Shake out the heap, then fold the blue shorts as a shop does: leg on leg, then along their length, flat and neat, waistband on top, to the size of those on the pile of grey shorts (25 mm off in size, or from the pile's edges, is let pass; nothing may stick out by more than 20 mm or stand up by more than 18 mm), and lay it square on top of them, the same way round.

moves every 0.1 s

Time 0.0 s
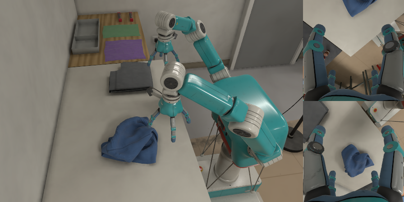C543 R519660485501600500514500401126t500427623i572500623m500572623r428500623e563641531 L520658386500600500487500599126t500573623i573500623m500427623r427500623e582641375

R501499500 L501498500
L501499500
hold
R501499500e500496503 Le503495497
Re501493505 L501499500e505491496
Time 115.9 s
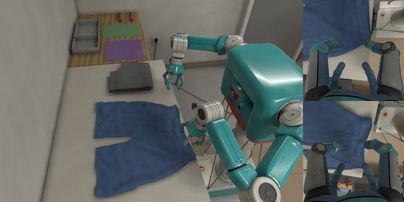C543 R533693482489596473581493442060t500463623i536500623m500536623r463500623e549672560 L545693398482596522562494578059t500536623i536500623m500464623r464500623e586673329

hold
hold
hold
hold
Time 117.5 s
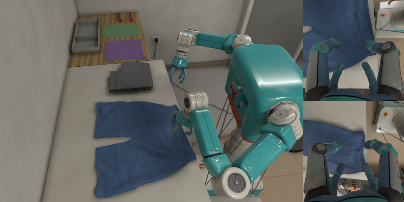C543 R540693499484596476569494428060t500463623i536500623m500536623r463500623e566672572 L535693414486596526576493565059t500536623i536500623m500464623r464500623e567673337

L500499501 B500492427
B500490428
R500499500 B501487429
B501485434
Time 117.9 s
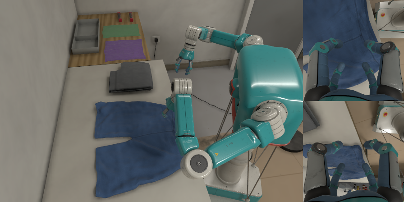C543 R551693517479596480552494415060t500463623i536500623m500536623r463500623e593672583 L528693436492596528588494547059t500536623i536500623m500464623r464500623e542673354

B501482442
B502480450
B503478458
B504477476
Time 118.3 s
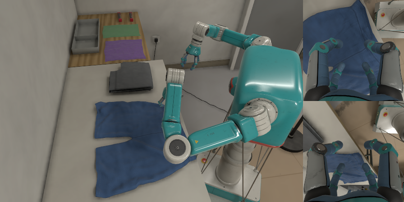C543 R559693528476596483540493408060t500463623i536500623m500536623r463500623e613672587 L526693450496596528594494535059t500536623i536500623m500464623r464500623e527673369

L500499498
R501498498 B509475502
B519474505
L499500502 B532475514
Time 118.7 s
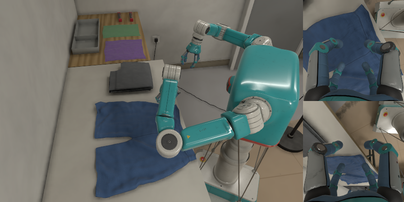C543 R558692533475596484536494407060t500463623i536500623m500537623r463500623e615672589 L522693456497596529595494531059t500536623i536500623m500464623r464500623e519673375

R496501501 B544476519
B553477521
B559478522
B564479522
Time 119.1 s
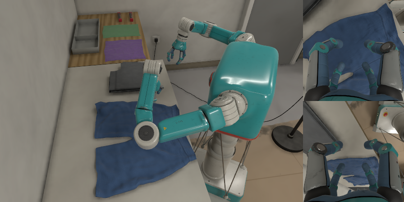C543 R538693543476596484536494407060t500463623i536500623m500536623r463500623e597672598 L501693466497596529595494530059t500536623i536500623m500464623r464500623e500673385

L500499499 B565480522
B563481522
L502498499 B558482523
R502498498500500500500 B551483523
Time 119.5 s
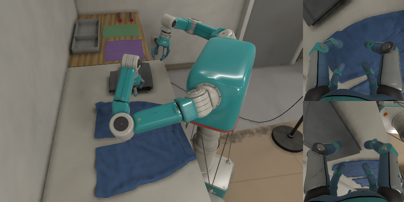C543 R515693554476596484535493407060t500463623i536500623m500536623r463500623e575672609 L478693477497596529595493530059t500536623i536500623m500464623r464500623e477673396

R501498499 B541483524
B528484524
B515484524
B506484526
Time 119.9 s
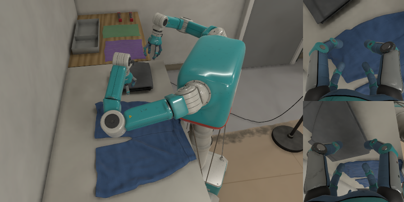C543 R505693556477596483538493408060t500463623i536500623m500536623r463500623e562672614 L470693478497596528594494533059t500536623i536500623m500464623r464500623e468673399

B503485521
B502486515
L500499501 B502486520
B502487524
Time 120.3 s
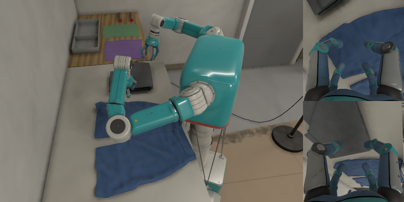C543 R501693551478596482544493410060t500463623i536500623m500536623r463500623e554672613 L471693472495596528592493538059t500536623i536500623m500464623r464500623e474673393

B502488529
B502489535
R500499499 B502490540
L500499499 B502491545
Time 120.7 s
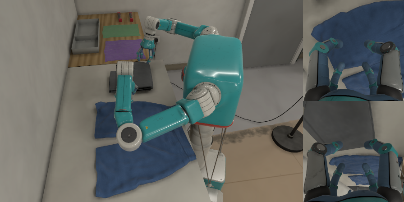C543 R494693543480596479553493416060t500463623i536500623m500536623r463500623e541672610 L473693461492596528587494549059t500536623i536500623m500464623r464500623e484673383

B502493550
B503495555
B503496560
B503498566
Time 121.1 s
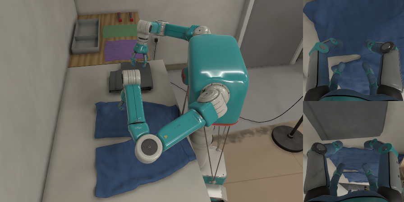C543 R486693529483596476567493426060t500463623i536500623m500536623r463500623e521672603 L479693444487596526578494563059t500536623i536500623m500464623r464500623e501673370

R500499499 L501499499 B503500569
B503502572
B502504576
B502507578
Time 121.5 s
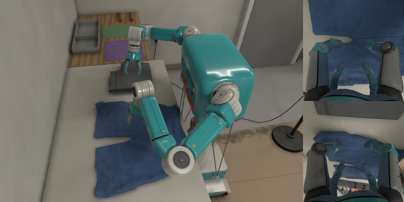C543 R477693508489596473581493442060t500463623i536500623m500536623r463500623e496672590 L489693424482596523562494578059t500536623i536500623m500464623r464500623e527673357

B502509579
R500499499 B502512580
L500499499 B501515580
B500518579
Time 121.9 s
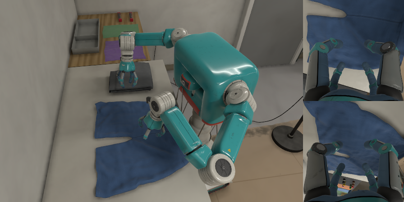C543 R473693484496596471593493464060t500463623i536500623m500536623r463500623e471672567 L505693405477596517542493591059t500536623i536500623m500464623r464500623e558673349

B500521580
B501524585
B502526587
B504529584
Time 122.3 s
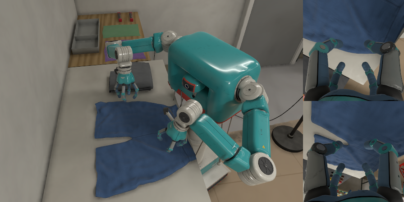C543 R475693458503596471599493489060t500463623i536500623m500536623r463500623e453672539 L526693390473596511517494598059t500536623i536500623m500464623r464500623e591673350

B505532580
B506535569
B505538560
B505540557
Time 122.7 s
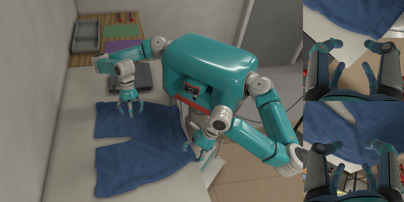C543 R482693432510596473599493514060t500463623i536500623m500536623r463500623e440672503 L549693380471596504491493599059t500536623i536500623m500464623r464500623e624673358

B504543557
B504545554
B504548549
R500499501 B503550544
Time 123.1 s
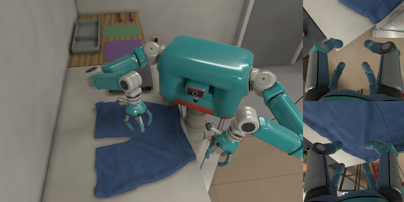C543 R494693411516596476593493536060t500463623i536500623m500536623r463500623e436672471 L570693375471596497469494595059t500536623i536500623m500464623r464500623e648673370

B502552540
B502555536
B502557531
B501558527
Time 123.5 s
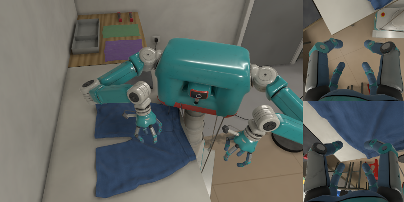C543 R505693397520596479586493551060t500463623i536500623m500536623r463500623e438672446 L586693374472596493454494589059t500536623i536500623m500464623r464500623e664673383

L500499500 B500560521
B500562516
B499564510
B499565505
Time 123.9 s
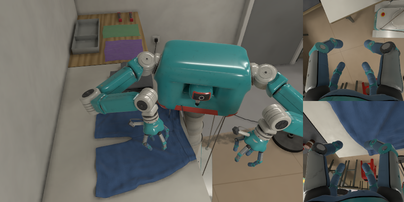C543 R511693390522596481581493558060t500463623i536500623m500536623r463500623e442672431 L594693374473596490447493584059t500536623i536500623m500464623r464500623e673673392

R499498502 B498565506
B498566504
B497567497
hold
